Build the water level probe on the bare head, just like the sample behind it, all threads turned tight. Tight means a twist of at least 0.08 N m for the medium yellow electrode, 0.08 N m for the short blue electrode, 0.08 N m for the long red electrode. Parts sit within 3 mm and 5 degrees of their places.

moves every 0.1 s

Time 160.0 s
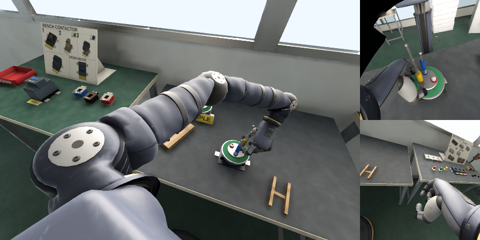C547 R624591203483597520576500565011t517528606i518566608m506543574r490540566l479539559e567503128 L564630334459591511527501596004t521468607i518442607m507455563r490458556l478458551e522562338 E550547

L499500500500500500500
hold
hold
Lt497484489i504516490r500499500
L500500500500500500500
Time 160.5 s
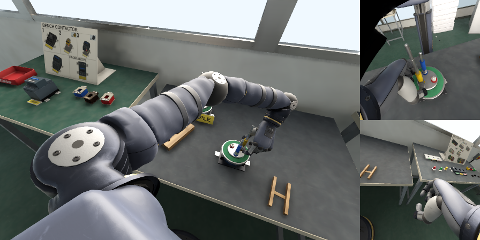C547 R624591203483597520576500565011t517528606i518566608m506543574r490540566l479539559e567503128 L564630333459591510527501596004t521468607i518442608m507455563r490457556l478458551e522562337 E550547

hold
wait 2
Lt497484491i503516491
Lt498492496i502508496
Lt500501500i500501500
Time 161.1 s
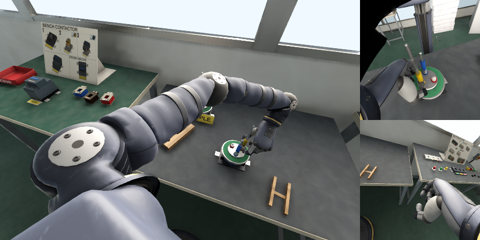C547 R624591203483597520576500565011t517528606i518566608m506543574r490540566l479539559e567503128 L564630333459591510527501596004t521468608i519442608m507455563r490457556l478458551e522562337 E550547

L499500500t500502500i499498500
Lt500503500i499497500
Lt499504499i499496499
Lt498506499i499493499m500501503r500501502l500501502
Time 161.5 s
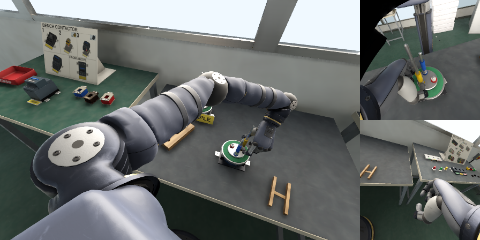C547 R624591203483597520576500565011t517528606i518566608m506543574r490540566l479539559e567503128 L564630333459591510527501596010t521472607i518439607m507455563r490457556l478458551e522562337 E550547

Lt497502499i499494500m500501506r500503504l500501503
Lr500502506l501502506
L500500500500498500500t498498500m500500506r500501503l500501504
L499500501501494500500m499500506r500500502l500500502
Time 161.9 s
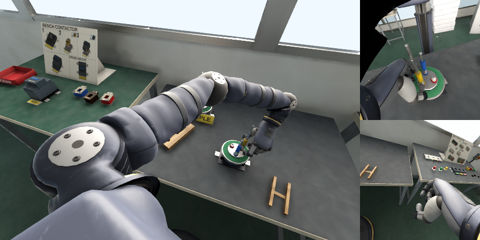C547 R624591203483597520576500565011t517528606i518566608m506543574r490540566l479539559e567503128 L564630333459591510525501597013t518474607i517434608m507456570r490460562l478460556e522562338 E550547

L499500502501490500500r500500502l500500502
L499500502500486500500
L500500501500484500500m500500501r500500502
L500500501500483500500r500500502l500500501
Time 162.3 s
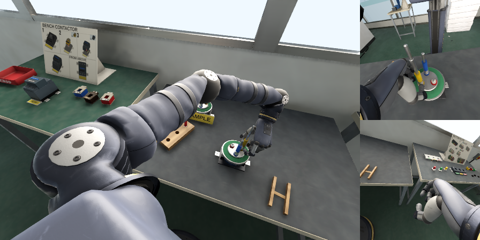C547 R624590203483597520576500565011t517528606i518566608m506543574r490540566l479539559e567503128 L564630334457590501503500600013t518473607i517433608m506457574r490460564l478460558e518563341 E550547

L500500501500483500500r500500502
L500500500500483500500r500500502e484496510
L500500501500483499500l501501501
L500499502500483499500
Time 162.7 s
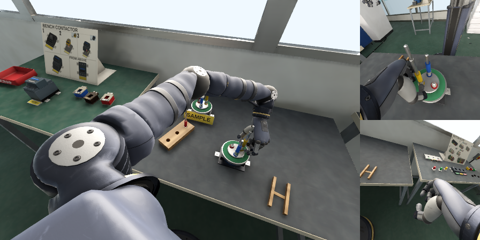C547 R624591203483597520576500565011t517528606i518566608m506543574r490540566l479539559e567504128 L564631334459591492480500598013t518473607i517433608m506457574r490460566l478460559e511562346 E550547

L499500501500483500500
L499500501500483500500
L500500501500483500500
L500500501500483500500e480495509
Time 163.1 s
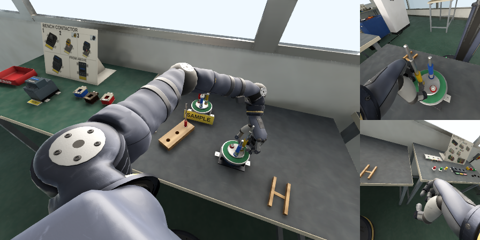C547 R624591203483597520576500565011t517528606i518566608m506543574r490540566l479539559e567504128 L564631334462591480452499588013t518473607i517433608m506457574r490460566l479461559e503562350 E550547

L500500500499485499500
L499499500499489499500
L499499501500493500500
L500500501
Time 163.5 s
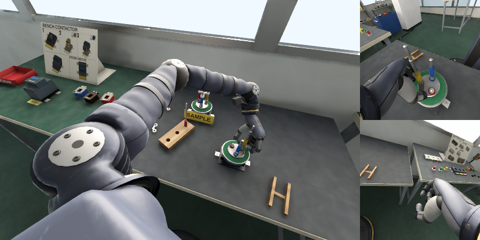C547 R624591203483597520576500565011t517528606i518566608m506543574r490540566l479539559e567504128 L564630334466591474440500580013t518473607i517433608m506457574r490460566l479461559e496561353 E550547

hold
hold
Lt500499500i500501500
Lt500495500i501505500
hold
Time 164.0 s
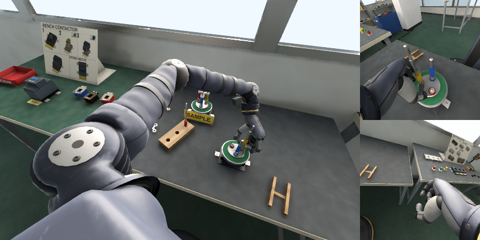C547 R624591203483597520576500565011t517528606i518566608m506543574r490540566l479539559e567504128 L564630334466591474440500580011t518472607i517434608m506457574r490460566l479461559e496561353 E550547

Li501505500
Lt500498500i500505500
Lt500503499i500505500
Li500505500
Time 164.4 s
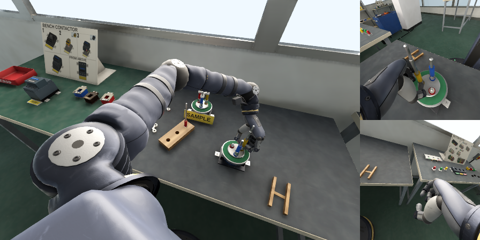C547 R624591203483597520576500565011t517528606i518566608m506543574r490540566l479539559e567503128 L564630334466591474440500580006t518469607i518440608m506457574r490460566l479461559e496561353 E550547

Lt500497498i501503498
Lt501489496i502509494m500500498r500500497l500500498
Lt502484493i503513491m500500497
Lt502484493i503515491m500500497r500500497l501500497
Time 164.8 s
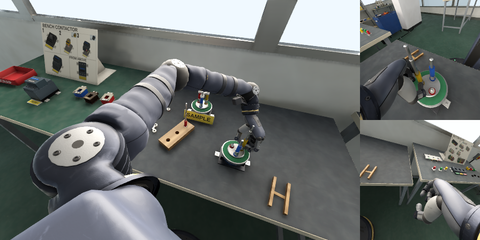C547 R624591203483597520576500565011t517528606i518566608m506543574r490540566l479539559e567503128 L564630334466591474440500580004t518468606i518441608m506457572r490460564l479461558e496561353 E550547

L500500500500504500500t502483492i504517490m500500497r500500497
L500500499500511500500m500500497r500500497l501499498
L500501499500516500500i504517489m500500497r500500497l500500498
L500501498500517500500m500500497r500500497l500500498
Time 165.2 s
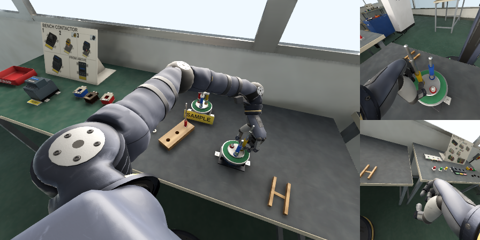C547 R624591203483597520576500565011t517528606i518566608m506543574r490540566l479539559e567503128 L564630334464591478449500586004t519468607i518441608m506457569r490460561l479460555e501562351 E550547

L499501498500516500500
L499501498500517500500t499483490m500500497r500499497l500499498
L499501498500517500500e520500490
L498501498500517501500
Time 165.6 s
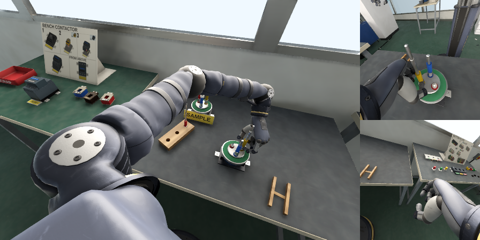C547 R624591203483597519576500565011t517528606i518566608m506543574r490540566l479539559e567503128 L564630334460591489475501597004t521468607i518442608m506456565r491459558l479460553e509562346 E550547

L498500499501518501500m500499498r499499499l500499499
L498501499501518500500
L497501499500517500500
L497501499500517500500t498483489m500499499r500499499l500499499
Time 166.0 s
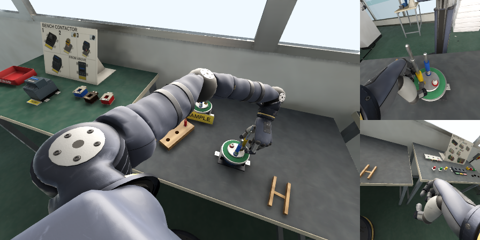C547 R624590203483597520576500565011t517528606i518566608m506543574r490540566l479539559e567503128 L564630334458591500500500600004t521468607i518442608m506456563r490458557l478459552e516563342 E550547

L497501500500513500500
L497500500
hold
hold
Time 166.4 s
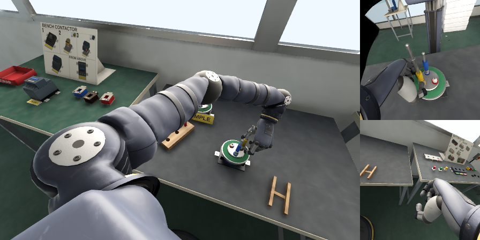C547 R624590203483597520576500565011t517528606i518566608m506543574r490540566l479539559e567503128 L564630333459591504512501599004t520468607i518442608m506455562r490458556l478458551e519563340 E550547

L499500500500500500500
hold
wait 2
L500500500
hold
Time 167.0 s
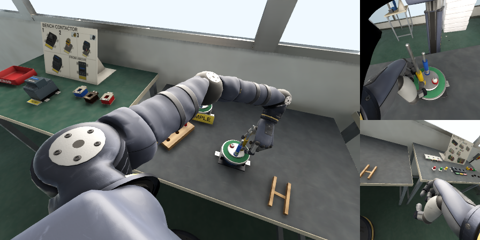C547 R624590203483597520576500565011t517528606i518566608m506543574r490540566l479539559e567503128 L565630334458591504511501599004t520468607i518442608m506455562r490458556l478458551e519563340 E550547

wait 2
Lt498485490i503515491r500499500
Lt498493496i501507497
Lt500501500i500499500r500501500
Lt500502500i500498500r500501500
Lt500504500i499497500
Lt500504500i499496500
Lt499504500i499494500m500501504r500501502l500501501
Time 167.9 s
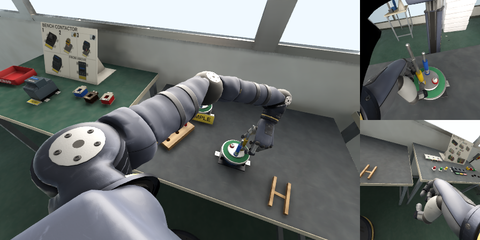C547 R624590203483597520576500565011t517528606i518566608m506543574r490540566l479539559e567503128 L565630334458591504511501599010t520471607i518439608m506455562r490458556l478458551e519563340 E550547

Lt498501500m500501506r500501506l501502505
Li500498500r500501505l500502504
L500498500m500500506l501502504
L501495500m500500505r500500502l501502503
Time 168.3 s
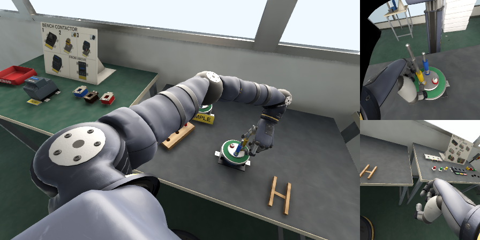C547 R624590203483597520576500565011t517528606i518566608m506543574r490540566l479539559e567503128 L565630333458591504512501599012t518473607i518435608m506456569r490459561l478460555e519563340 E550547

L506490500501501500500t499499500m500501505r500500502l501501503
L513484498r500500502
L515476498500502500500r500500502
L513469498500504501500r500500502l500500501
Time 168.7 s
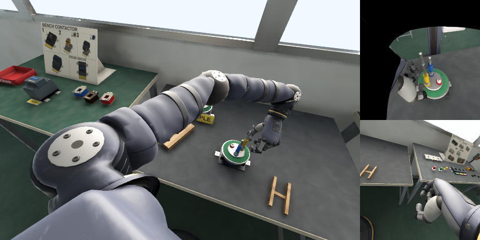C547 R624590203483597520576500565011t517528606i518566608m506543574r490540566l479539559e567503128 L569623333459591506514500599011t518472607i518435608m506457574r490459564l479461558e523560337 E550547

L508462499500506501500t500500499r500500502
L504457499500508500500l500499501e506474496
L501454499500510500500e505466495
L499454499500510500500e506455491
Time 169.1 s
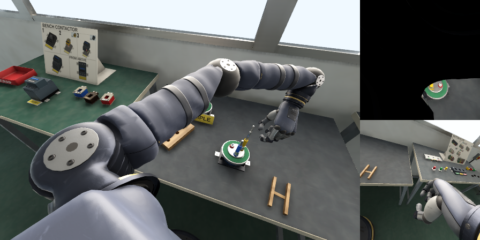C547 R624591203483597519576500565011t517528606i518566608m506543574r490540566l479539559e567504128 L572604333459591511525500597011t517472606i518435608m506457574r490459566l479461559e527550334 E550547

L497457500500510500500e507447484
L494460502500510500500e507448479
L485469507500510500500e497459490
L475480513500510501500e481475509
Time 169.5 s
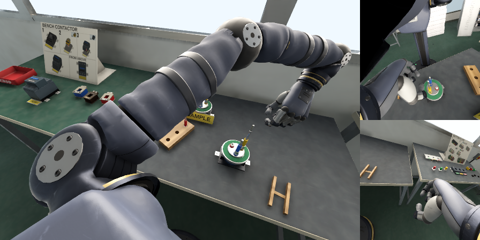C547 R624590203483597520576500565011t517528606i518566608m506543574r490540566l479539559e567503128 L568587334462591517540500592011t517472606i518435608m506457574r490459566l479461559e527528328 E550547

L465491519500510501500e469486524
L460498522500510500500e461494531
L458500522500510500500e459499531
L458499521500510500500e461496525
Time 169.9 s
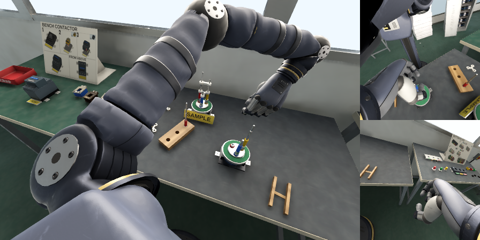C547 R624590203483597520576500565011t517528606i518566608m506543574r490540566l479539559e567503128 L552585343465591523554500584011t517472606i518435608m506457574r490459566l479461559e512524340 E550547

L461504520500510500500e465495518
L464512518500510501500e471498514
L468521516500510501500e476504512
L473531514500510500500e482509511
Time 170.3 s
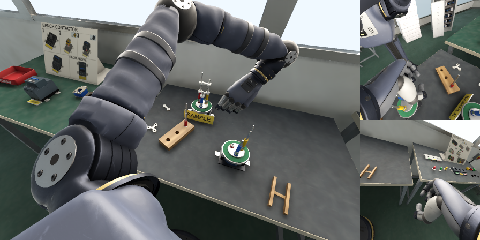C547 R624590203483597520576500565011t517528606i518566608m506543574r490540566l479539559e567504128 L537588351468591528565500576011t517472606i518435608m506457574r490459566l479461559e498523347 E550547

L476537513500510500500e487513510
L478539511500511500500e489514509
L478540510500511500500e490515508
L478540511500510500500e490516508
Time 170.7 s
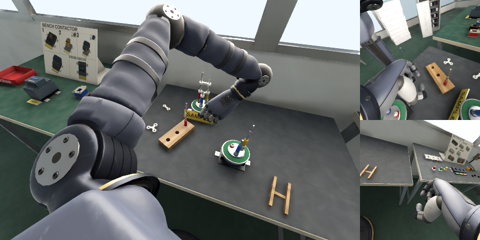C547 R624590203483597520576500565011t517528606i518566608m506543574r490540566l479539559e567503128 L526607357474591533578500562011t517472606i518435608m506457574r490459566l479461559e492529351 E550547

L478539511500510500500e487523510
L479537510500510500500e486523509
L483530508500507500500e490518506
L489520506500505500500e492513504
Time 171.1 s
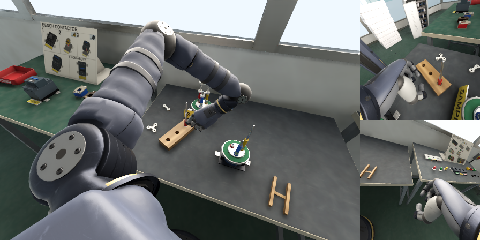C547 R624590203483597520576500565011t517528606i518566608m506543574r490540566l479539559e567504128 L517623362478591536586500551011t517472606i518435608m506457574r490459566l479461559e487538355 E550547

L494510503500503500500e494510503
hold
hold
L500501501
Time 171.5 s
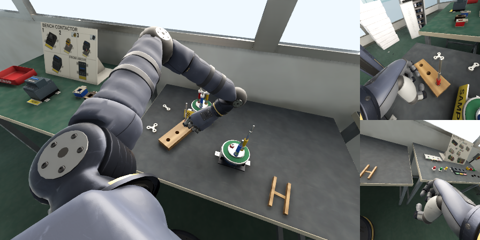C547 R624590203483597520576500565011t517528606i518566608m506543574r490540566l479539559e567503128 L515626363479591537587500549011t517472606i518435608m506457574r490459566l479461559e485541356 E550547

L498505504
L495509508
L491515515e492514503
L488521521e488520504
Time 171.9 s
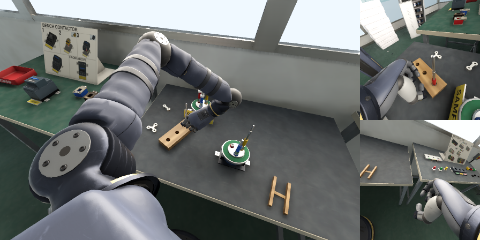C547 R624590203483597520576500565011t517528606i518566608m506543574r490540566l479539559e567503128 L513631368479591537587500549011t517472606i518435608m506457574r490459566l479461559e484544357 E550547

L488522521
L490519518
L493513512e493511501
L495508507e494511502
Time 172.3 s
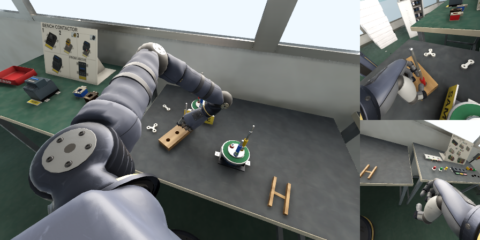C547 R624591203483597520576500565011t517528606i518566608m506543574r490540566l479539559e567503128 L509639375479591537587500549011t517472606i518435608m506457574r490459566l479461559e481551357 E550547

L497505504e497506500
L498502503e498502500
hold
hold
L500500500
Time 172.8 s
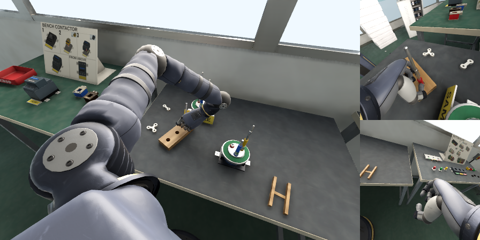C547 R624590203483597520576500565011t517528606i518566608m506543574r490540566l479539559e567503128 L508640376479591537587500549011t517472606i518435608m506457574r490459566l479461559e480553358 E550547

hold
Lt500496500i500504500
Lt500495500i500505500
Li500505500
Li501505500
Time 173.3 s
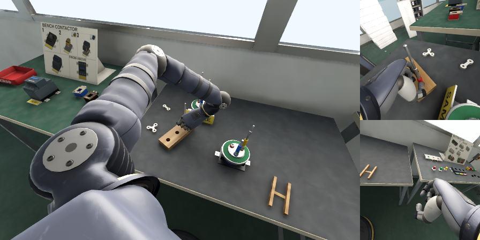C547 R624590203483597520576500565011t517528606i518566608m506543574r490540566l479539559e567503128 L508640376479591537587500549004t518467606i518439608m506457574r490459566l479461559e480553357 E550547

Lt500498500i501505500
Lt500502500i500503500
Lt501496497i501505496m500500499r500500499l500500499
Lt501489494i502510493m500500497r500500497l500500497
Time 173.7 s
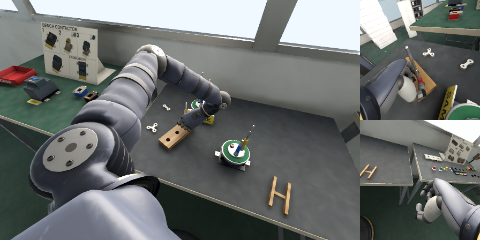C547 R624590203483597520576500565011t517528606i518566608m506543574r490540566l479539559e567503128 L508640376479591537587500549003t518467606i519442607m506457573r490459565l479461559e480553357 E550547

Lt502484491i503514490
Lt502485492i503514491m500500497r500500497l501499497
Lt502484492i503516491m500500497r500500497l501499498
L500498500m500500497l501499498
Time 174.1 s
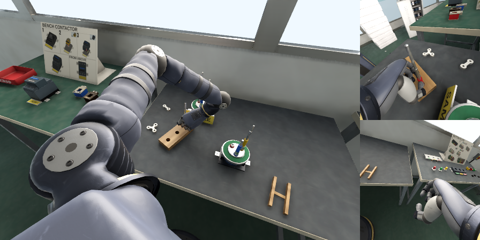C547 R624590203483597520576500565011t517528606i518566608m506543574r490540566l479539559e567503128 L508640376479591537587500549002t518466606i518442608m506457569r490459561l479460555e480553357 E550547

L500495500t502484491m500500497r500500497l500500498
L500488500m500500497l500500498
L500482499i504516489m500500497r500499497l500500498
L502478498500498500500
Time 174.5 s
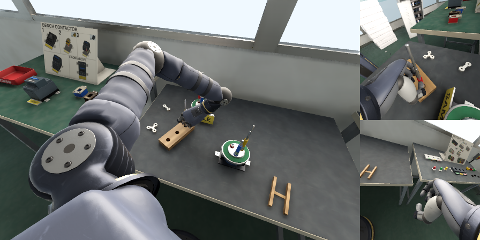C547 R624590203483597520576500565011t517528606i518566608m506543574r490540566l479539559e567503128 L508634376479591537587500549002t518466606i518442608m506457565r491459558l479460553e478550358 E550547

L503477498500494500500m500499498r499499498l500499498
L506482497500489500500
L509488495500486500500
L510491494500484500500m500499499r500499499
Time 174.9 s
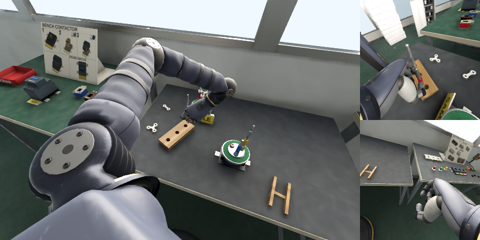C547 R624590203483597520576500565011t517528606i518566608m506543574r490540566l479539559e567503128 L511627374473591533577500564002t518466606i518442608m506456564r490458557l478459551e479548358 E550547

L510493494500482500500e510501499
L510494494500481500500e511501499
L510494494500482500500e509501499
L510494494499482500500
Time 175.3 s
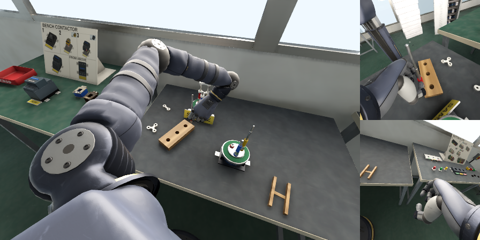C547 R624591203483597520576500565011t517528606i518566608m506543574r490540566l479539559e567503128 L515624371465591524556500583003t518466606i518442608m506455563r490458556l478459551e482549357 E550547

L510493494499482500500
L509493494500482500500
L509493494500482500500
L509494494500482500500
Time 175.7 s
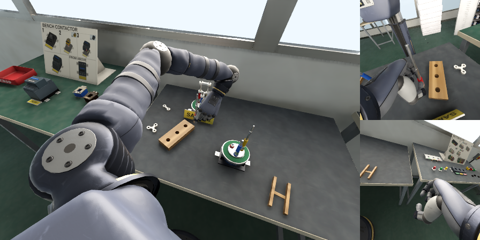C547 R624591203483597520576500565011t517528606i518566608m506543574r490540566l479539559e567504128 L519621367460591512531501595003t518466606i518442608m506455563r490458556l478459551e484550357 E550547

L509494495500482500500
L509493495500482500500e499498500
L509493494500482500500e497496500
L509493494500482500500
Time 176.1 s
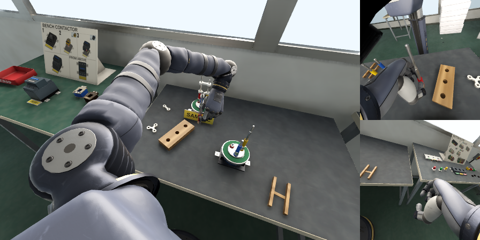C547 R624591203483597520576500565011t517528606i518566608m506543574r490540566l479539559e567504128 L523618364457591501503501600003t518466606i518442608m506455563r490458556l478459551e483550357 E550547

L509494494499482500500
L509494494499482500500
L509493494500482499500
L509493494500482499500
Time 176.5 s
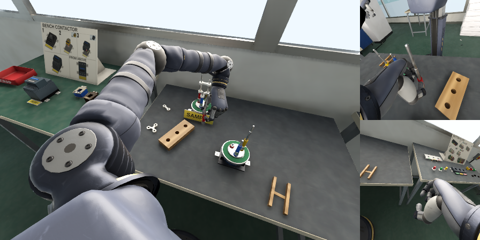C547 R624591203483597520576500565011t517528606i518566608m506543574r490540566l479539559e567504128 L528615361459591489475501597003t518466606i518443608m506455563r490458556l478459551e480550357 E550547

L508493494500482500500e488496501
L508494494500482500500e487496501
L509495494500482500500e487497501
L509496494500482499500e485497501
